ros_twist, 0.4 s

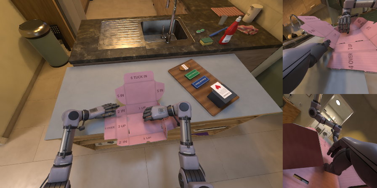R 471 -47 866, 3 51 -86, -13 86 50, 30, tips 16 27 123, 23 72 125, 5 72 125, -13 72 122, -33 73 109. L 486 217 827, -10 -41 -91, -64 73 -26, 28, tips 56 -104 74, 30 -141 100, 5 -153 102, -20 -144 98, -44 -122 86. Base. Head 0 58. Camera 230 0 1550, 53 0 -85, 0 -100 0

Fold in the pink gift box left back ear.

right_twist: {linear: {x: 0.000, y: 0.000, z: 0.000}, angular: {x: 0.00, y: 0.00, z: 0.00}}
right_gripper: {position: 0.062}
right_thumb: {thumb_x: -0.001, thumb_y: -0.006, thumb_z: -0.001}
right_index: {index_x: 0.000, index_y: 0.000, index_z: 0.000}
right_middle: {middle_x: 0.000, middle_y: 0.000, middle_z: 0.000}
right_ring: {ring_x: 0.000, ring_y: 0.000, ring_z: 0.000}
right_little: {little_x: 0.000, little_y: 0.000, little_z: 0.000}
left_twist: {linear: {x: -0.066, y: -0.038, z: 0.052}, angular: {x: -0.25, y: 0.60, z: 0.17}}
left_gripper: {position: 0.030}
left_thumb: {thumb_x: 0.000, thumb_y: 0.000, thumb_z: 0.000}
left_index: {index_x: 0.000, index_y: 0.000, index_z: -0.003}
left_middle: {middle_x: 0.000, middle_y: 0.000, middle_z: 0.000}
left_ring: {ring_x: 0.000, ring_y: 0.000, ring_z: 0.000}
left_little: {little_x: 0.000, little_y: 0.000, little_z: 0.000}
cmd_vel: {linear: {x: 0.000, y: 0.000}, angular: {z: 0.000}}
head: {pan: 0.00, tilt: 0.00}
